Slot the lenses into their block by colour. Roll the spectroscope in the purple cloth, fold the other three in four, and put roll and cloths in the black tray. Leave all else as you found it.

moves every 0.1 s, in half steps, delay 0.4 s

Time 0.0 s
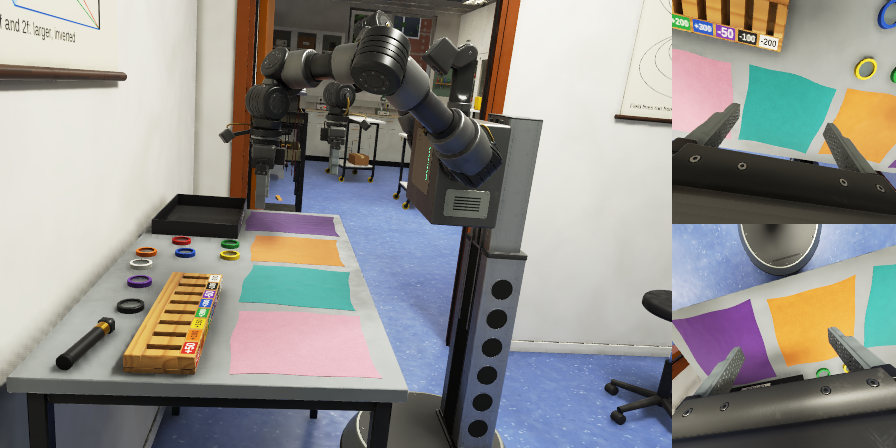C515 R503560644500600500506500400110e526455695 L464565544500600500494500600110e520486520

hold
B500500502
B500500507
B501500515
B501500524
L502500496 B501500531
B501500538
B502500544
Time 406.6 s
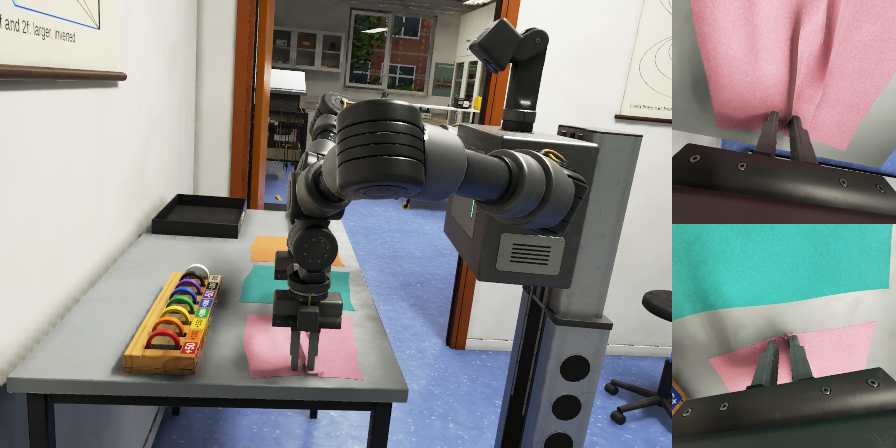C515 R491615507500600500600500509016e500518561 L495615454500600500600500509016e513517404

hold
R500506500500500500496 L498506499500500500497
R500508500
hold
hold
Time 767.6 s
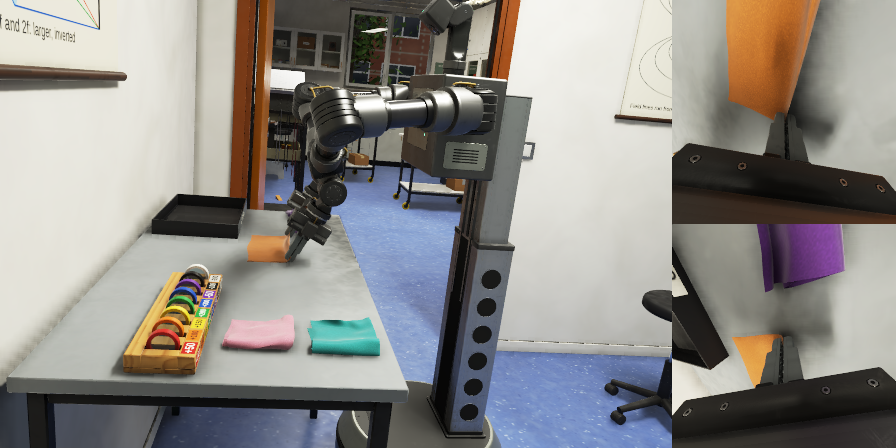C515 R472613651454589496588546507002e479513694 L478614593454589496588546508002e501516544

R502494501500500500511 L502494501500500500507
R504492500500500496500 L504492502501500498500
R508490501501500494503 L508490501501500494503
R512488503501500492500 L511488500499500491500
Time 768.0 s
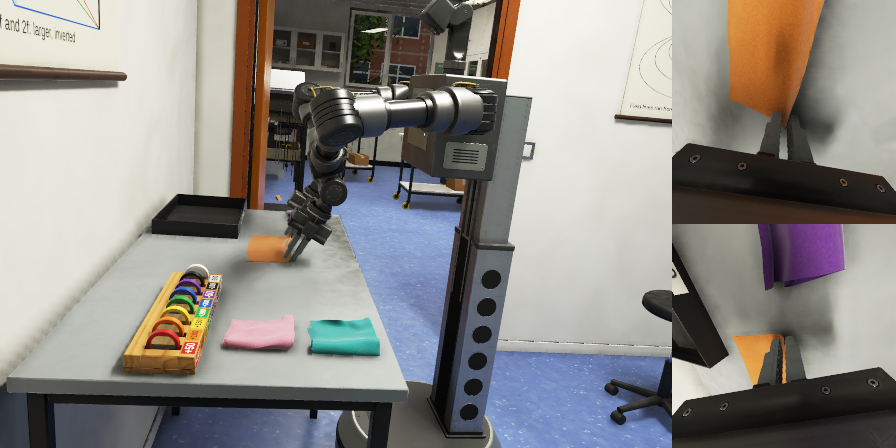C515 R472613650453588496588547508012e479513693 L478613593453588496588547508013e501516544

R514486502502500490504 L513486501500500489504
R513484501502500490500 L514484502502500490500
R513484501502498490505 L514482502501500492500
R512482498504488491500 L512480498500502489500
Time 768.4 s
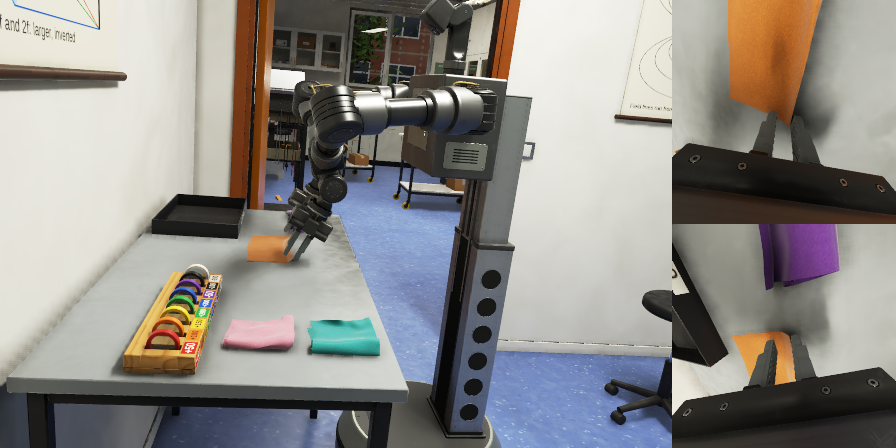C515 R474611650456590496589544508020e479512694 L479611593456590496589544508020e501514544

R510480496507478490505 L510476496498504488500
R509478493509474489500 L509472493498506488500
R508478491509472489505 L508470491498508488503
R507478488508472491500e502472496 L508470486499508487500
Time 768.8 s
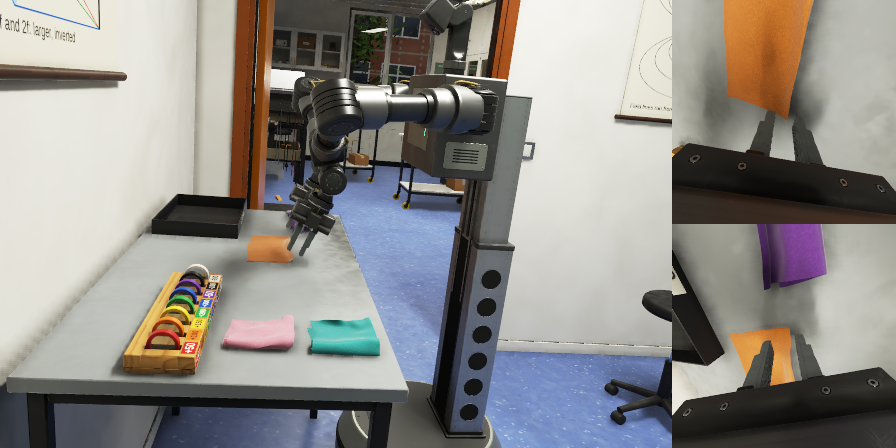C515 R477608650463593497592537510029e478508695 L482608593462593497592538508024e501510544

R508482486508472491505 L510470482501506487500
R505486487511472489500 L508470482500506489500
R505490487509472489503 L507472483498508488500
R504494486506470492500 L507474483498510490500e512468488
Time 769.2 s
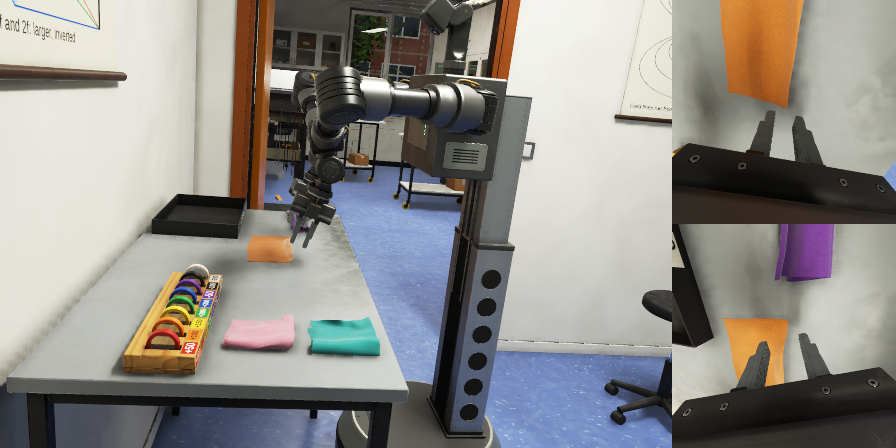C515 R478603649471596496591529531039e478504697 L484602591471596497596529503027e502504542

R501498487505468493503 L507476483499514493500
R500500489504468495500 L506476481499516493500
R501500487504468495504 L505476478499516493503
R499500487504468495500 L506478476499516493500
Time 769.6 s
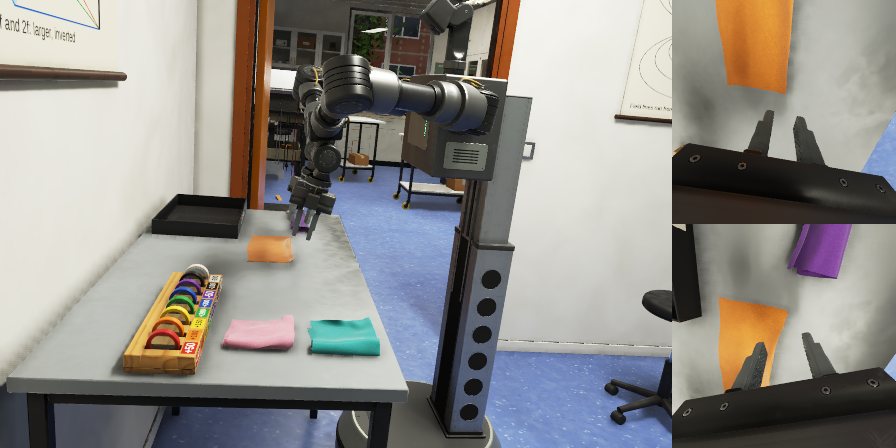C515 R480601646479598498584519551047e479499696 L485596587479598498598521497027e505498537

R499500487504468495503 L506478476500518496500
R498500488504466495500e503492488 L506478476500518496500
R498500488504466495503e503492488 L506478475499516493500
R495500487502468494500e503490493 L507480473499516493500
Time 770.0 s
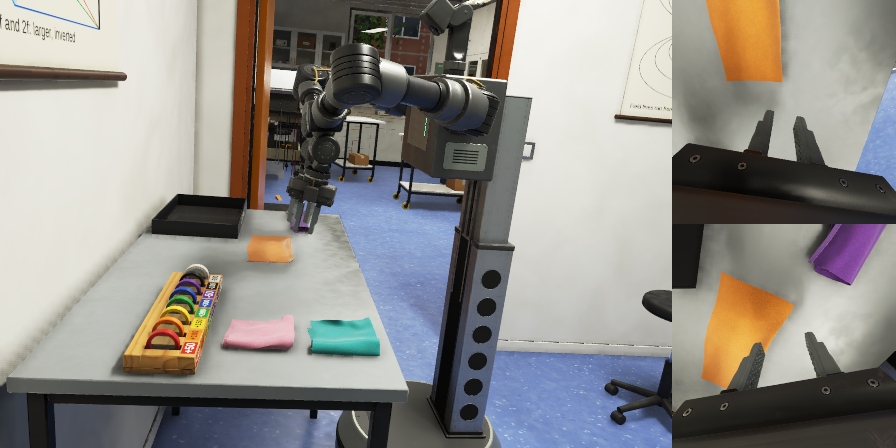C515 R480601643484599496569514571054e479499695 L487590583484599499598516485027e509493532

R497500486502468494503e503494493 L507482473498516495500
R495498487504466495500 L506480470498516495500
R495498487504466495503 L505480467499518493500
R495500487504468495500 L506482466499518493500
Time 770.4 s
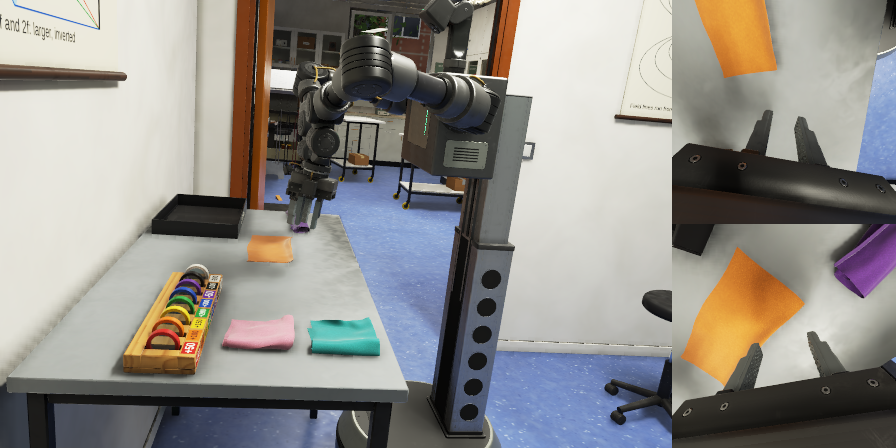C515 R479601640489599496550509586060e479497693 L488586577488599501596512473030e514489527

R493500486504468495503 L506484466499516493503
R491500485504468495500 L506484466499516493500
R490500487502468494504 L505484463498516495500
R488500486502466494500 L506486461498516495500
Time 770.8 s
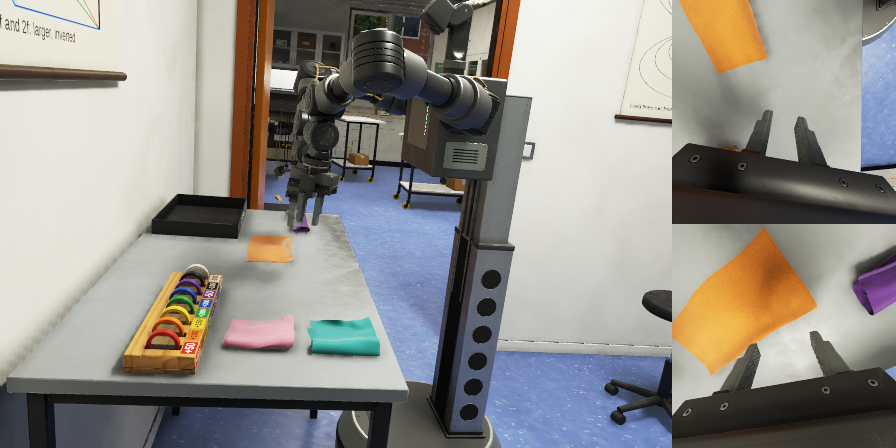C515 R478601637493600497527505596066e480496690 L489582571493600501592507460030e519486522

R490500487504468495500 L506488466498516495500
R495498491503482497500 L503492477500510496500
R499500497500494500500
hold
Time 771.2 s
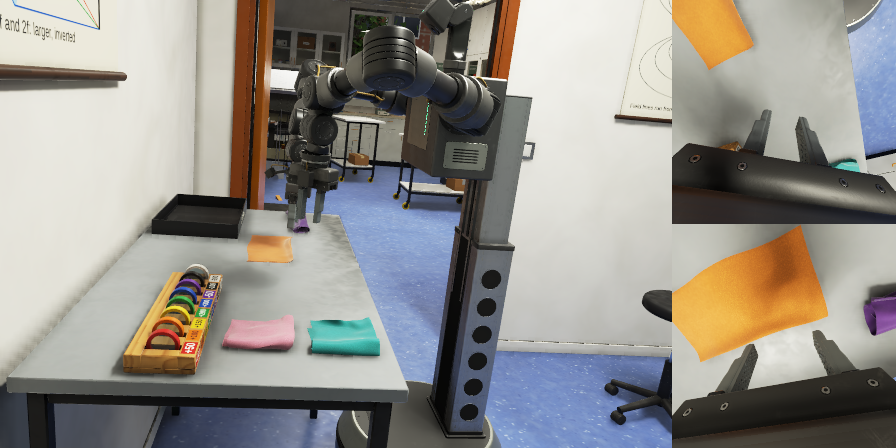C515 R476601634498600498503502600073e481496686 L490578563497600500586502449033e524484518

hold
hold
hold
R499508497
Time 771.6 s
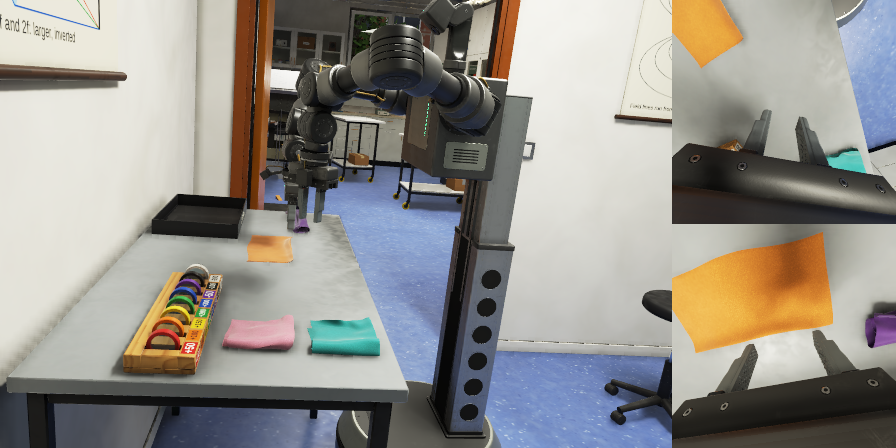C515 R475601633500600500491500600073e483495683 L491577559500600501583500444033e527484516

R495520496
R494528498
R494530498503500499500e497538497
R495532496e497546497
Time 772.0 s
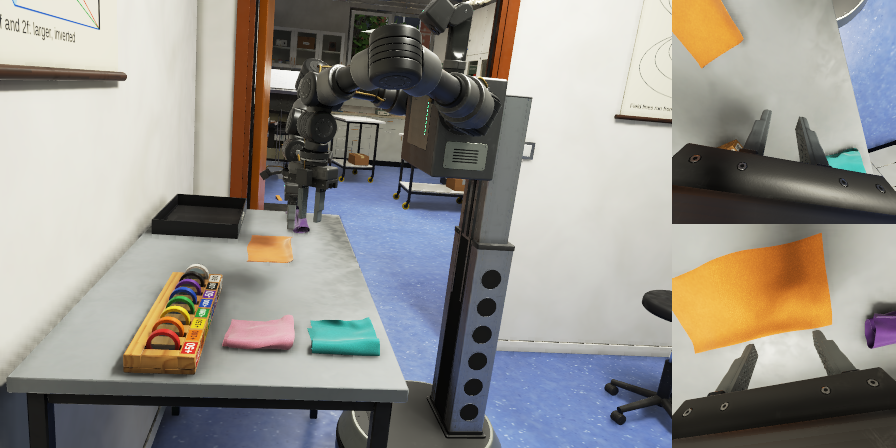C515 R475601633500600499491501600073e482495683 L491577559500600500583500444033e527484516

R497532497e499540497 Le498492504
R499528497e501526494
R501524498
R502514501
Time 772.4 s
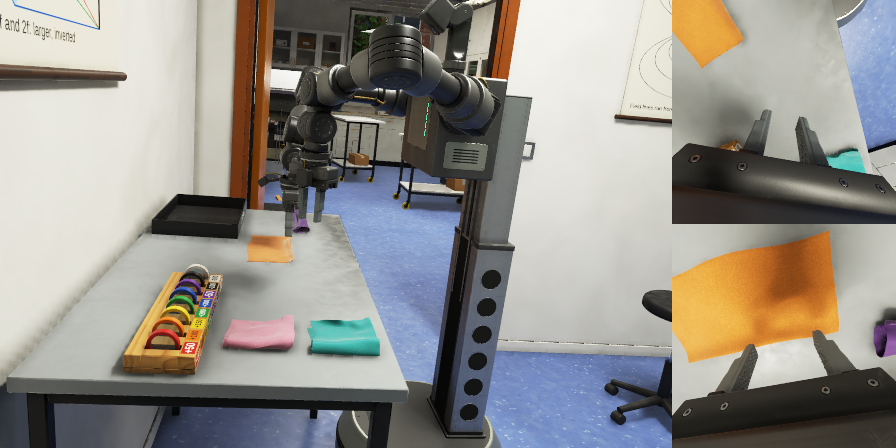C515 R474607632500600500491500600073e482501682 L491577559500600500583500444033e527484516

hold
hold
hold
R500504500
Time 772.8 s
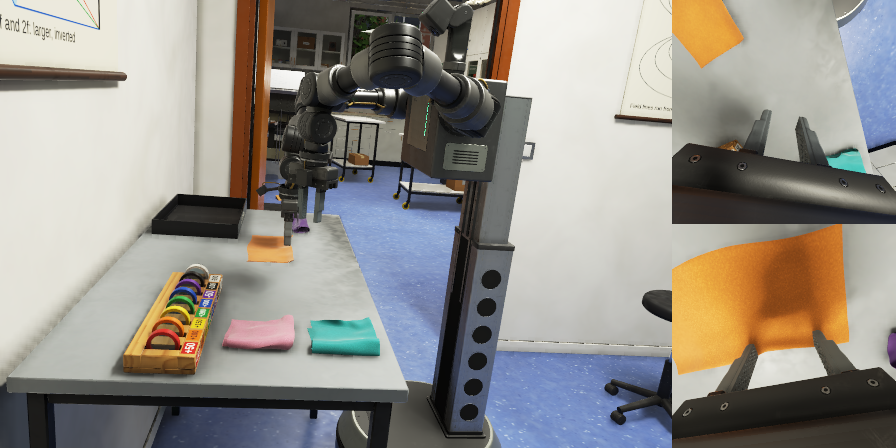C515 R473613632500600501491499600073e483508681 L491577559500600500583500444033e527483516

R500510500
R500510500
hold
hold
hold
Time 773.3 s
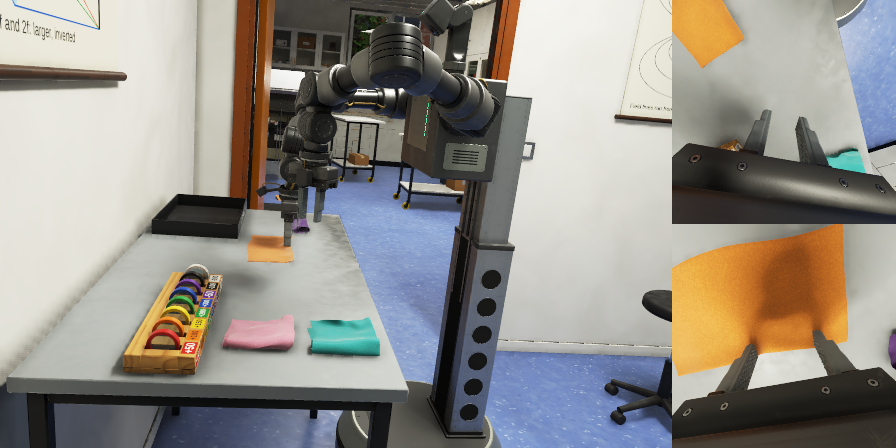C515 R473613632500600501491499600073e483508681 L491577559500600500583500444033e527483516

R497500503
R492502508
R486502513
R481502520
R478502526
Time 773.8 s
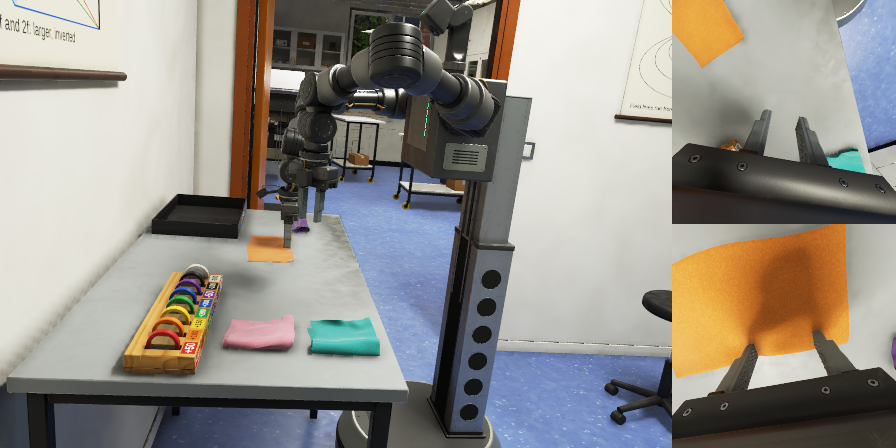C515 R473614632500600501491499600073e483509681 L491577559500600500583500444033e527483516

R479502528
R484502528
R485502531500500500497
R486502533500500500509
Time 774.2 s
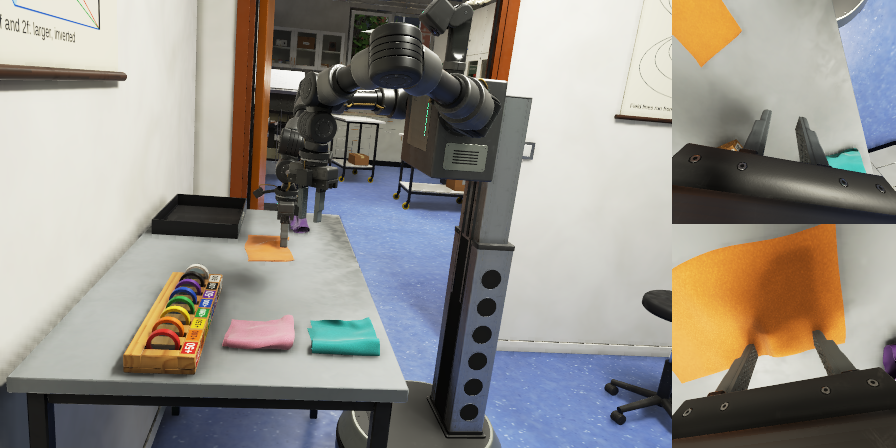C515 R470615635500600501491499600073e482509683 L491577559500600500583500444033e527483516

R489502532
R490502533
R492502534
R494502534
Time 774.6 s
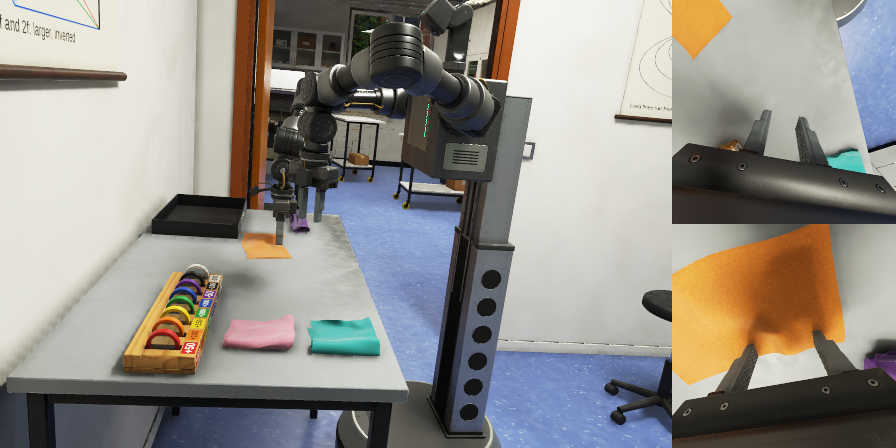C515 R466615641500600500491500600071e480509688 L491577559500600500583500444033e527483516

R494502534
R495504533
R497502533
R497502533
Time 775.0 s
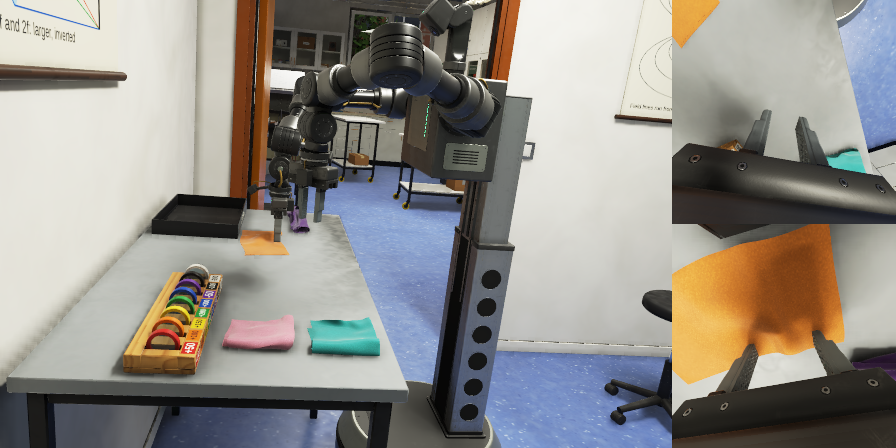C515 R464615648500600500491500600072e479508694 L491577559500600500583500444033e527483516

R496502535
R496502535
R498502536
R499502534
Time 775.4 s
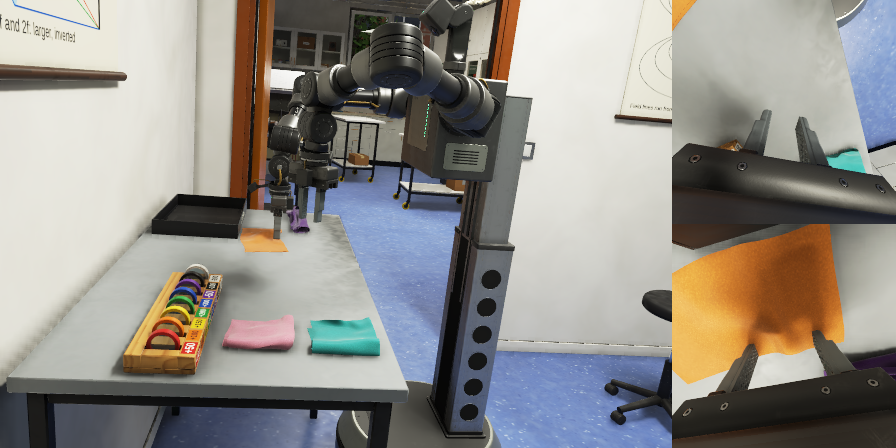C515 R463615655500600500491500600072e477507701 L491577559500600500583500444033e527483516

R499502534
R497502533
R496502535
R498502536
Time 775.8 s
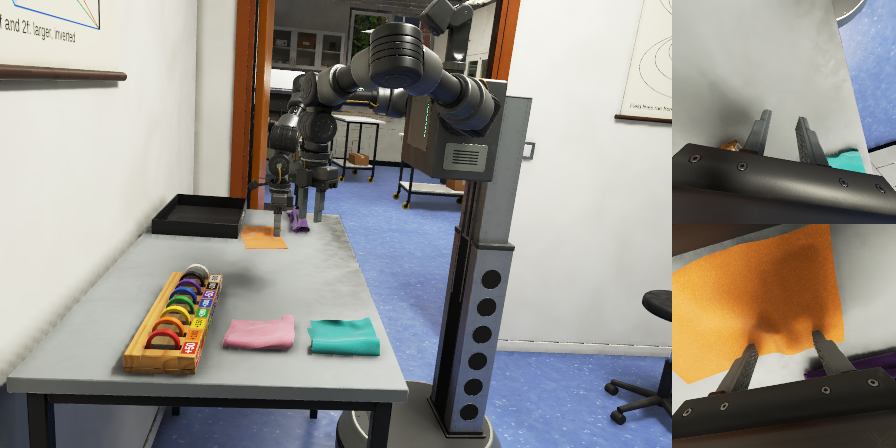C515 R463615663500600500491500600072e476507707 L491577559500600500583500444033e527483516

R499502534
R499502534
R499502534
R496502535
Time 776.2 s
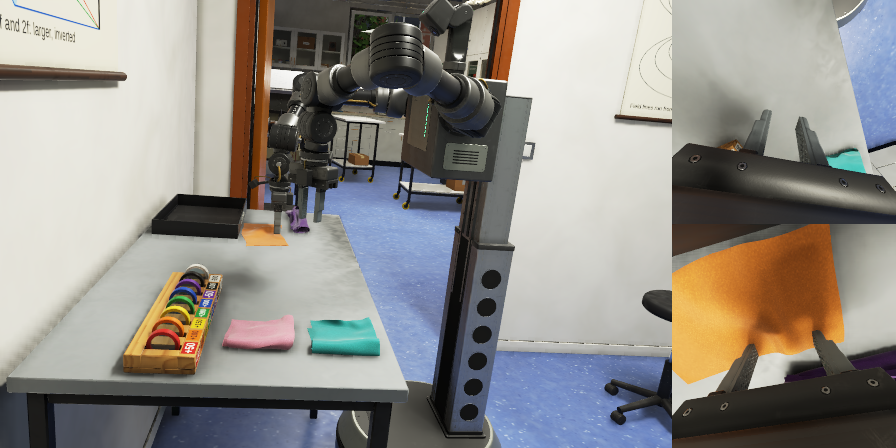C515 R462615670500600500491500600072e476506714 L491577559500600500583500444033e527483516

R497502533
R499502534
R499502534
R496502535
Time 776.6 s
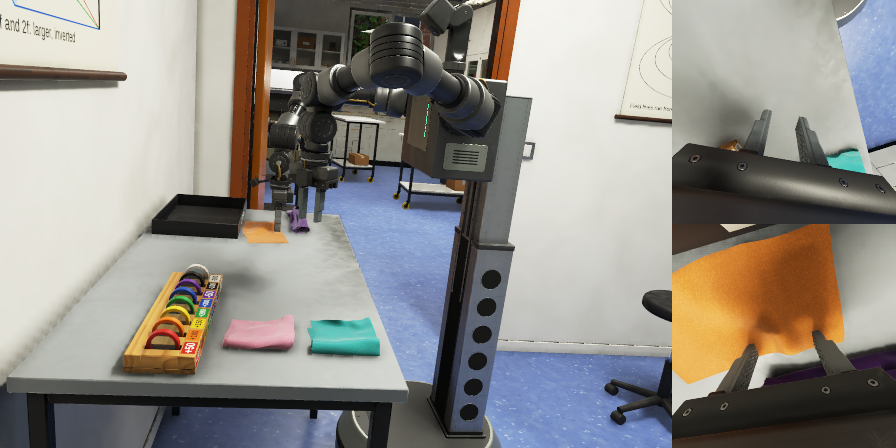C515 R462615677500600500491500600072e476505720 L491577559500600500583500444033e527483516

R496502535
R496502535
R497502533
R497502533
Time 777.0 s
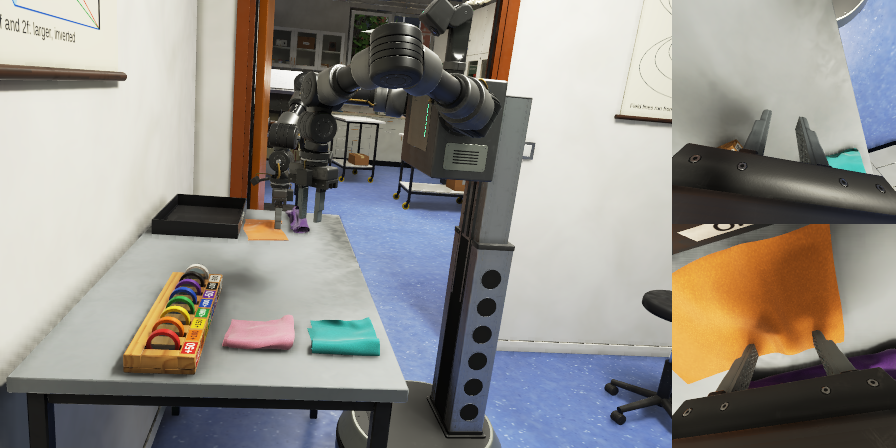C515 R461615684500600500491500600072e477505727 L491577559500600500583500444033e527483516

R497502533
R496502535
R496502535
R499502534
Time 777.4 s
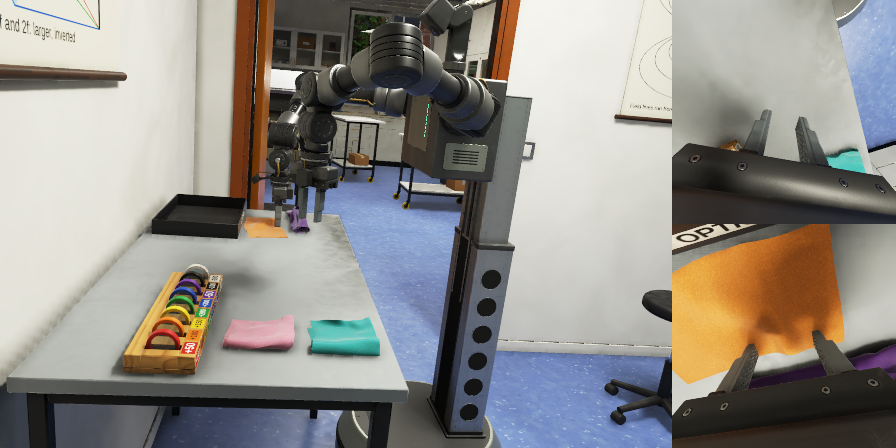C515 R460615691500600500491500600072e478504733 L491577559500600500583500444033e527483516

R499502534
R497504533
R497504533
R498502536
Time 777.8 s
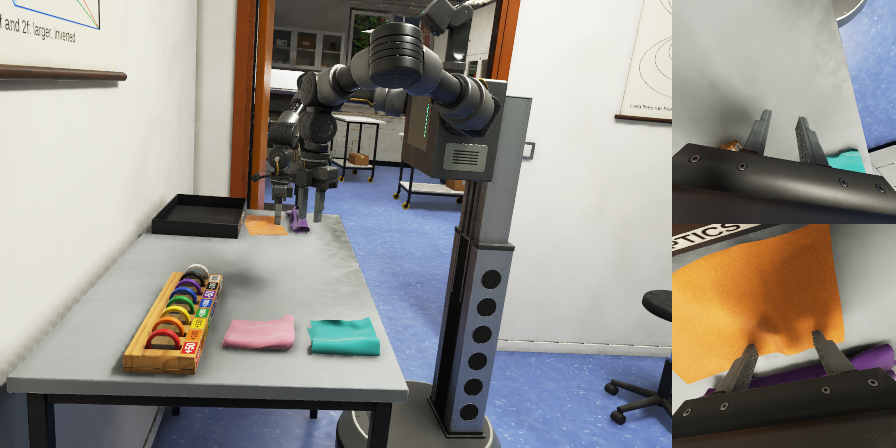C515 R460615699500600500491500600072e479504739 L491577559500600500583500444033e527483516

R498502536
R497502532
R499502523
R498502514
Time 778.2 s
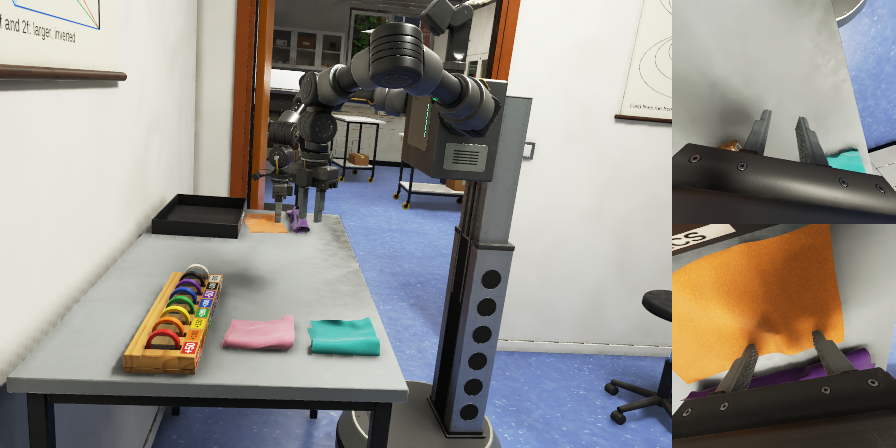C515 R459615706500600500491500600072e481503744 L491577559500600500583500444033e527483516

hold
hold
hold
R498502504
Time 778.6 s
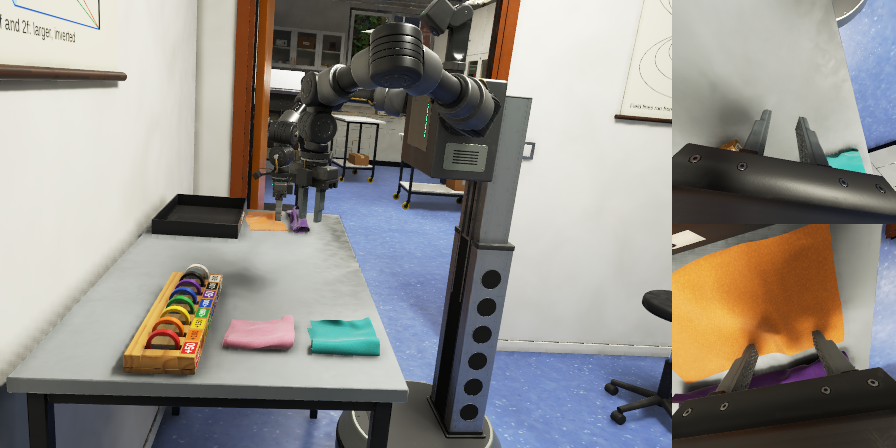C515 R459615711500600500491500600072e482503749 L491577559500600500583500444033e527483516

R499502508
R499502513500504500500
R499502517500506500500
R498502519500506500504
R498502521500506500500
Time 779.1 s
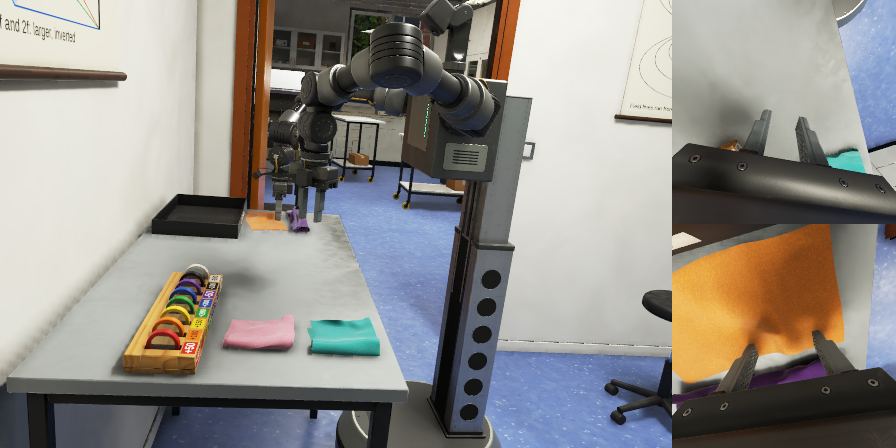C515 R459615712500600500491500600072e482503750 L491577559500600500583500444033e527483516

R498502521500506500500
R498502521500506500500
R500502522500506500503
R500502522500508500500
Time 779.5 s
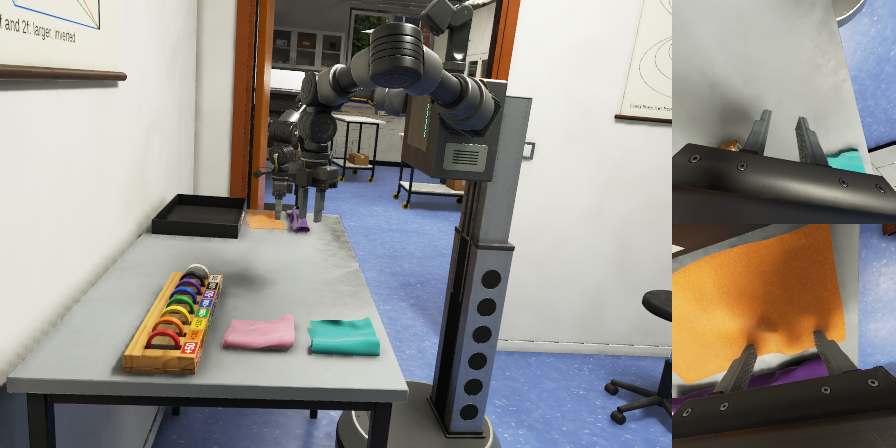C515 R458615716500600500494500600076e484503752 L491577559500600500583500444033e527483516

R498502521500508500500
R498502521500506500500
R499502517500504500500
R498502514500504500500
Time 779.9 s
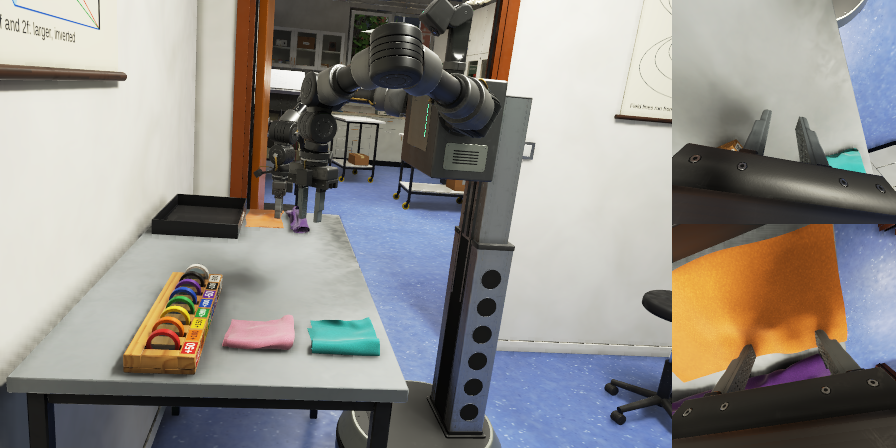C515 R458615720500600500499500600079e485503756 L491577559500600500583500444033e527483516

R498502510
R498502504500502500500
hold
R500502500
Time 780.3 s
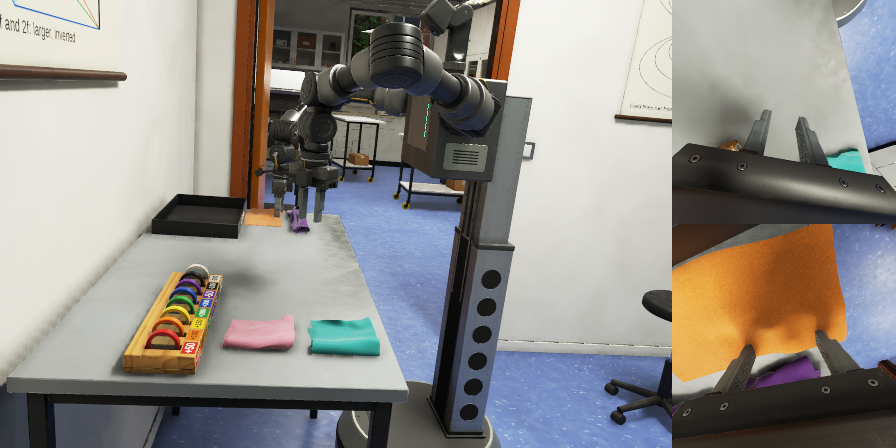C515 R458615724500600500503500600079e486503759 L491577559500600500583500444033e527483516

hold
R500498500500500500497
R502484501e504496506
R502466501500500500495e510492517
R508448501498498499500e520492535
R516438503494498499496e528486547
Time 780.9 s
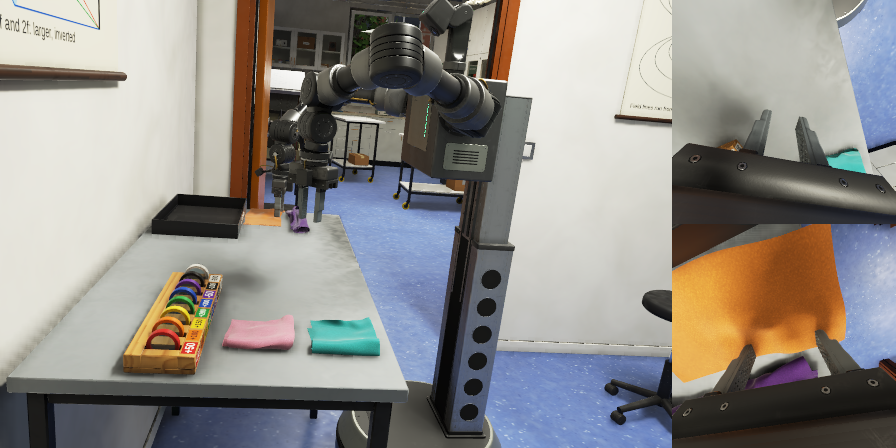C515 R458615725500600500504500600079e487503760 L491577559500600500583500444033e527483516

R528436505487500501500
R538442507480500500496
R545448511477500499500
R546450509475498498496
